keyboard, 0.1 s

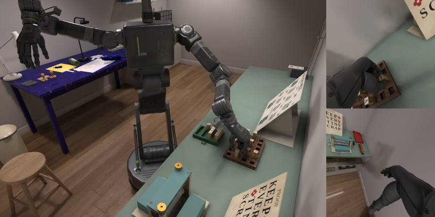R -500 243 797, 0 100 0, 13 0 -99, 96, tips 15 -12 123, 21 106 124, 4 106 125, -13 107 122, -28 104 102. L 321 662 696, 0 100 0, -82 0 57, 9, tips 15 -29 124, 15 -64 126, 6 -43 74, -10 -40 66, -22 -40 59. Base. Camera 722, -2 52 85, 100 3 0

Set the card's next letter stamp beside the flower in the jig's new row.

L> f1
